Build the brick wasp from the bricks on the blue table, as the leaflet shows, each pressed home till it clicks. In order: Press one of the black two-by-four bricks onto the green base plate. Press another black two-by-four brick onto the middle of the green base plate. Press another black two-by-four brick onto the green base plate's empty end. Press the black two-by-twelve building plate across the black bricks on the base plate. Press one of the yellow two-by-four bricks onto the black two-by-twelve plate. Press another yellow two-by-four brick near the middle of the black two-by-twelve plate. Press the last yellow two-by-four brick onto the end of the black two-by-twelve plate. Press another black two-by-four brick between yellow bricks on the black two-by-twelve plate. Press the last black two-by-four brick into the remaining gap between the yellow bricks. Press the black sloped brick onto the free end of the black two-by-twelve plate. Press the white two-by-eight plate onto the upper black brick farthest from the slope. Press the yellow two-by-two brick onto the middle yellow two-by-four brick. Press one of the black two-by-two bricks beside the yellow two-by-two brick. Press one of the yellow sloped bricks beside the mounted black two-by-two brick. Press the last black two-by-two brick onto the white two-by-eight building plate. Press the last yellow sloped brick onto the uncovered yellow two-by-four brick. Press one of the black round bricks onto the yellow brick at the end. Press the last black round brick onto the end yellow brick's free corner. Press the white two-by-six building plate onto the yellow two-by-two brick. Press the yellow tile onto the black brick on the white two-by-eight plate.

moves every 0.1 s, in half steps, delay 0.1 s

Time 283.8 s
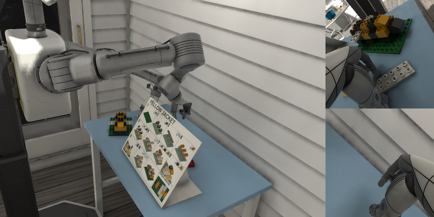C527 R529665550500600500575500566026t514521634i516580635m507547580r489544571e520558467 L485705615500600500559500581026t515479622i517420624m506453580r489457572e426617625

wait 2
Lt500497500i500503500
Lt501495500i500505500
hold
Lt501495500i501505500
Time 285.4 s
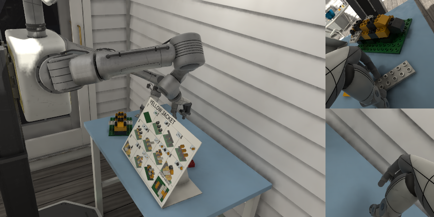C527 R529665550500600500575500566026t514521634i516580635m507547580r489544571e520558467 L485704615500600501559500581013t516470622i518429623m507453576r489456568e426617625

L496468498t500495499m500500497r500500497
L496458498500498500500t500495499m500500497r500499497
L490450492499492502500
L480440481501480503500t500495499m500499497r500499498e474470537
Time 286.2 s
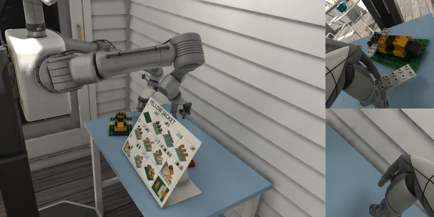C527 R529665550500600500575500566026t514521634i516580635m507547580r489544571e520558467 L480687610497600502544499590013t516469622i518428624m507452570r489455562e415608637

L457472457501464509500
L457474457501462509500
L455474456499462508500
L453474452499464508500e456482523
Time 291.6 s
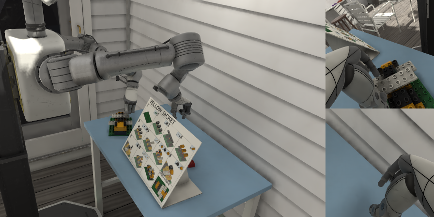C527 R529665550500600500575500566026t514521634i516580635m507547580r489544571e520558467 L458683588483599497486501599022t515476622i517422623m507453580r489457571e391605649

L478500495502500494500t501496500e484492507
L478500495501500492500t501496500i501505500
L478498495501500492500t500496500i500505500
L480498496502500494500t501496500i500505500
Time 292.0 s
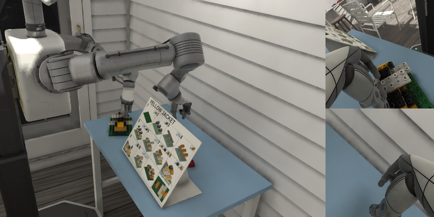C527 R529665550500600500575500566026t514521634i516580635m507547580r489544571e520558467 L454683587488599498486501599014t516471622i518428623m507453580r489457571e388604650

L486500497t500496500i500505500
Lt501496500i501505500
L498502499t501496500i501505500
Lt501496500i501505500
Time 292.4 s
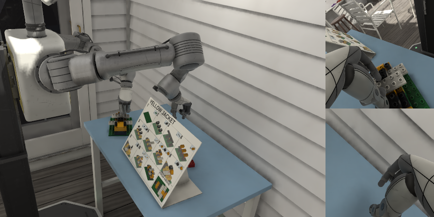C527 R529665550500600500575500566026t514521634i516580635m507547580r489544571e520558467 L452683587489599499486500599006t517466622i519434624m507453580r489457571e385604651

Lt500496500i500505500
L499500497t500496501i500505500
L499508497t500496501i500505500
L499516497t501496500i501505500
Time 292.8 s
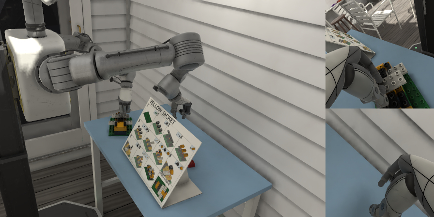C527 R529665550500600500575500566026t514521634i516580635m507547580r489544571e520558467 L452684587489599499486500599000t518461622i519440624m507453580r489457571e385604651

L498522499t501495500i501504500
L496528498t501496500
L496524498
L496522498
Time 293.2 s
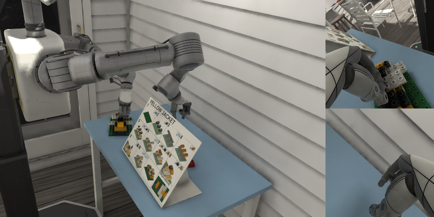C527 R529665550500600500575500566026t514521634i516580635m507547580r489544571e520558467 L453685587490600499486500599000t518458621i520445622m507453580r489457571e385605651

L496514498t500499502
L496504498
Li499500501
L496504498t500498501
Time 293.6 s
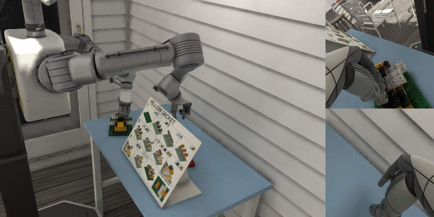C527 R529665550500600500575500566026t514521634i516580635m507547580r489544571e520558467 L453685587490599499486500599000t518457621i520445623m507453580r489457571e385605651

Lt500497501
Lt500500501i500500501
L497504497t500498499i501504498
L497494497t499503500i500497500
L496484498t498514501i498485501
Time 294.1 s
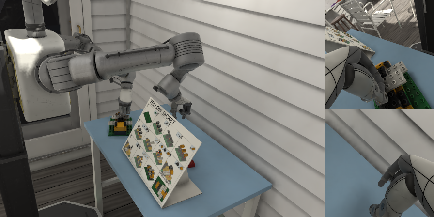C527 R529665550500600500575500566026t514521634i516580635m507547580r489544571e520558467 L453685587490599499486500599000t518457622i520445623m507453580r489457571e385605651

L498478499t497520500i497478500
L499478497t497518500i497480500
L499480497
L504480500500498500500
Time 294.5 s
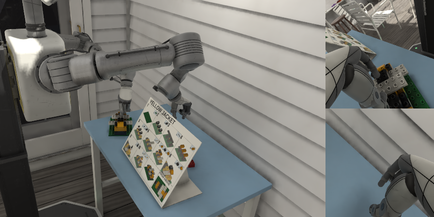C527 R529665550500600500575500566026t514521634i516580635m507547580r489544571e520558467 L452681587490599499486500599023t515477622i517422624m507453580r489457571e384603651

L529480503501494498500t500501500
L558482506500490496500
L583496508500484494500e549506486
L595514511502480494500
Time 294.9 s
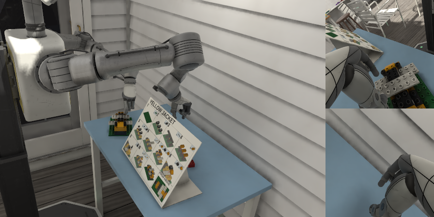C527 R529665550500600500575500566026t514521634i516580635m507547580r489544571e520558467 L460678588491600498481500598026t515479622i517420624m507453580r489457571e387602651

L599528511503480493500
L599534512504480491500
L594534513504478491500
L589532510503480493500
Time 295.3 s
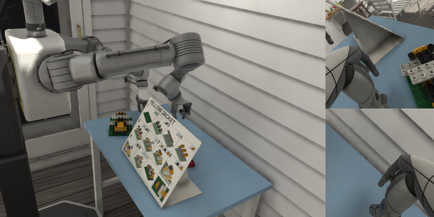C527 R529665550500600500575500566026t514521634i516580635m507547580r489544571e520558467 L481684591496600499467500594026t515479622i517420624m507453580r489457571e398607646

L579530509503484493500e552524467
L566528508503488493500e547520470
L543528505
L521528502502496496500
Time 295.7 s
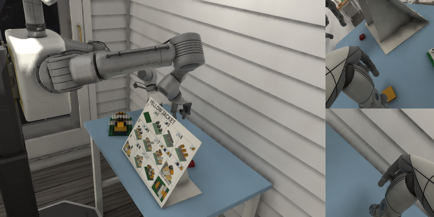C527 R529665550500600500575500566026t514521634i516580635m507547580r489544571e520558467 L497690593499600499457500590026t515479622i517420624m507453580r489457571e408611640

L506520500
hold
L500500500
hold
hold
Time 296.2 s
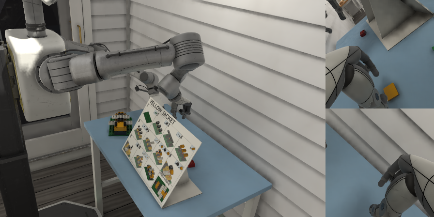C527 R529665550500600500575500566026t514521634i516580635m507547580r489544571e520558467 L499694593500600500456500590026t515479622i517420624m507453580r489457571e410614638

hold
L496514500
L495532502
L495542502
L497540501
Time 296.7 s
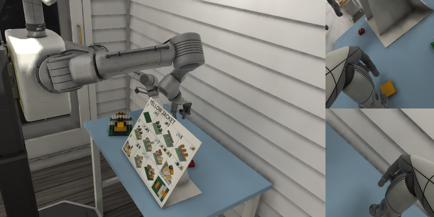C527 R529665550500600500575500566026t514521634i516580635m507547580r489544571e520558467 L498698594500600500456500590026t515479622i517420624m507453580r489457571e410616637

L498534499
L498524499
L497512497
hold
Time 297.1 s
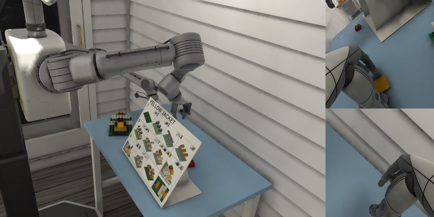C527 R529665550500600500575500566026t514521634i516580635m507547580r489544571e520558467 L498705594500600500456500590026t515479622i517420624m507453580r489457571e411621634

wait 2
Lt500498500i500501500
Lt501495500i501505500
hold
Lt501495500i501505500
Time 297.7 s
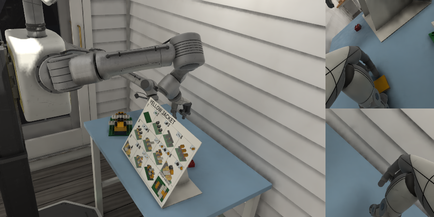C527 R529665550500600500575500566026t514521634i516580635m507547580r489544571e520558467 L498705594500600500456500590024t515477622i517421623m507453580r489457571e411621634

Lt500496500i500504500
Lt501496500i500504500
Lt501496500i500504500
Lt500501500i500499500
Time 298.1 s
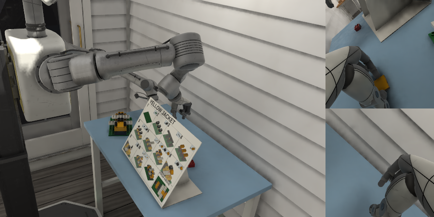C527 R529665550500600500575500566026t514521634i516580635m507547580r489544571e520558467 L498705594500600500456500590015t516471622i518427623m507453580r489457571e411621634

Lt500498499i500502499m500500499r500500499
Lt500496499i500504499m500500496r500500497
L498498499t500495499
L498492499t500496499m500500497r500500497
L498486499t500496499i501504499m500500497r500500497
L498478499t500496499m500500497r500500497
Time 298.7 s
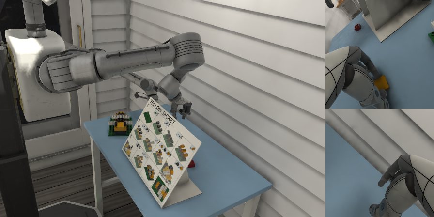C527 R529665550500600500575500566026t514521634i516580635m507547580r489544571e520558467 L498705594500600500456500590013t516470622i518428623m507453576r489457568e411621634

L498472499t500496499i501504499m500500497r500500497e508482506
L498462499t500496499m500500497r500499497
L494452498500502500500t500496499i500504499m500500497
L472446489500506500500m500499497
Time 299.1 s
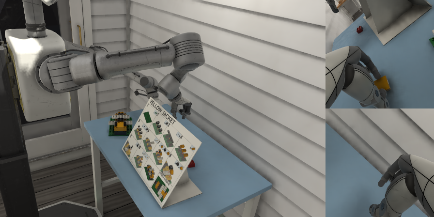C527 R529665550500600500575500566026t514521634i516580635m507547580r489544571e520558467 L498699594500600500456500590013t516469622i518428623m507453572r489456564e410617637

L447444482500512500500r500499499
L422448474500518500500
L406452470499520502500
L397460466499522502500e450468531
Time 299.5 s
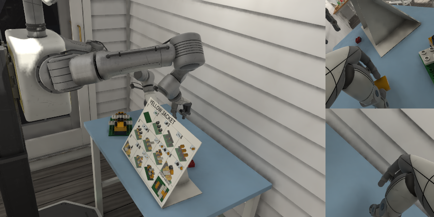C527 R529665550500600500575500566026t514521634i516580635m507547580r489544571e520558467 L489689591501600501463500593013t516469622i518428623m507452570r489455562e404611643

L397464466499524502500
L400470465499524502500
L405472468499522502500
L414480471499518502500
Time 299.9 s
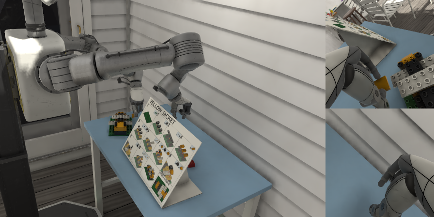C527 R529665550500600500575500566026t514521634i516580635m507547580r489544571e520558467 L469681584501600501478499598013t516469622i518428623m507452569r489455562e392605649

L426488476499514502500
L449506483
L473518491499504502500
L490518494
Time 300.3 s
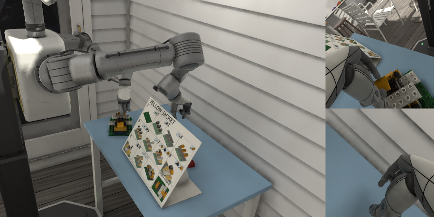C527 R529665550500600500575500566026t514521634i516580635m507547580r489544571e520558467 L454679580501600501488499599013t516469622i518428623m507452569r489455562e385603651

L495508496
hold
hold
hold
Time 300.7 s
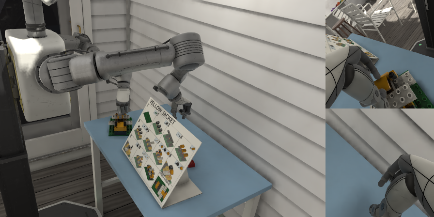C527 R529665550500600500575500566026t514521634i516580635m507547580r489544571e520558467 L453681579500600500489500599013t516469622i518428623m507452569r489455562e384605651

hold
L501502498497496507500
L503506499497490514500
L503508499497492512500
L500508500
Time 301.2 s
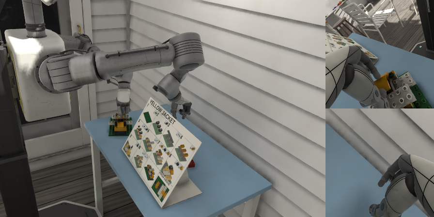C527 R529665550500600500575500566026t514521634i516580635m507547580r489544571e520558467 L453682579495600499486501599013t516469622i518428623m507452569r489455562e385605651

L499506497
L498506499
hold
L497500501
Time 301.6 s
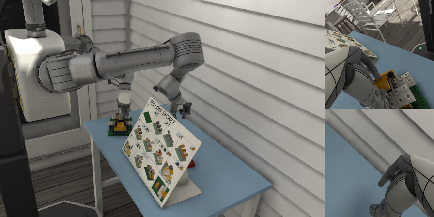C527 R529665550500600500575500566026t514521634i516580635m507547580r489544571e520558467 L453684579493600498484501599013t516469622i518428623m507452569r489455562e386606650

L496500500
L496500498
L497504497
L499508497
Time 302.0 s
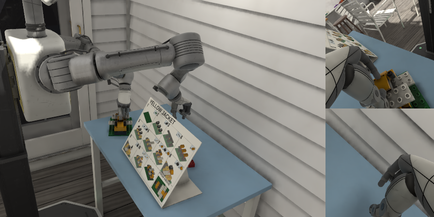C527 R529665550500600500575500566026t514521634i516580635m507547580r489544571e520558467 L452684579493600498484501599013t516469622i518428623m507452569r489455562e386606650

L499510497
L499512497
L498512499
hold
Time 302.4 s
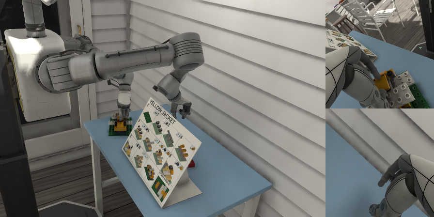C527 R529665550500600500575500566026t514521634i516580635m507547580r489544571e520558467 L453685579493600498484501599014t516470621i518429623m507452569r489455562e386607650

L498504499
L498502499
hold
hold
L498500499t500496500
